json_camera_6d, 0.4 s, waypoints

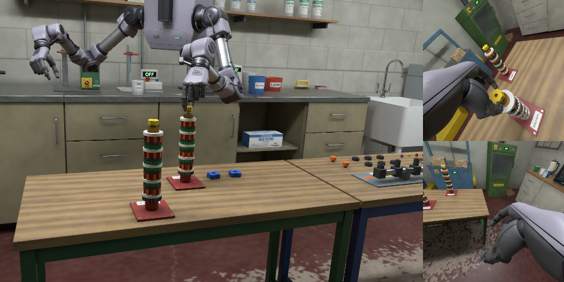R -686 -277 1680, 40 90 18, -19 27 -94, 40, tips 15 9 124, 24 84 126, 5 43 74, -11 40 66, -27 38 59. L -75 -119 1348, -7 97 24, 21 -22 95, 21, tips 15 -22 124, 23 -72 126, 5 -43 72, -11 -40 64, -27 -38 58. Base. Camera 493, 6 -97 -24
{"right": {"position": [-0.686, -0.277, 1.680], "rotation": [0.896, -0.346, -0.277, -0.187, 0.271, -0.944], "gripper": 0.040, "thumb": [0.015, 0.009, 0.124], "index": [0.024, 0.084, 0.126], "middle": [0.005, 0.043, 0.074], "ring": [-0.011, 0.040, 0.066], "little": [-0.027, 0.038, 0.059]}, "left": {"position": [-0.075, -0.119, 1.348], "rotation": [-0.976, -0.115, 0.187, 0.209, -0.218, 0.953], "gripper": 0.021, "thumb": [0.015, -0.022, 0.124], "index": [0.023, -0.072, 0.126], "middle": [0.005, -0.043, 0.072], "ring": [-0.011, -0.040, 0.064], "little": [-0.027, -0.038, 0.058]}, "base": [0.000, 0.000, 0.000]}

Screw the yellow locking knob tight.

{"right": {"position": [-0.686, -0.277, 1.680], "rotation": [0.896, -0.347, -0.276, -0.186, 0.271, -0.944], "gripper": 0.039, "thumb": [0.015, 0.009, 0.124], "index": [0.023, 0.084, 0.125], "middle": [0.005, 0.043, 0.073], "ring": [-0.011, 0.040, 0.066], "little": [-0.027, 0.038, 0.059]}, "left": {"position": [-0.075, -0.120, 1.351], "rotation": [-0.831, 0.089, -0.549, -0.553, -0.233, 0.800], "gripper": 0.021, "thumb": [0.015, -0.022, 0.124], "index": [0.023, -0.072, 0.126], "middle": [0.005, -0.043, 0.074], "ring": [-0.011, -0.040, 0.066], "little": [-0.027, -0.038, 0.059]}, "base": [0.000, 0.000, 0.000]}
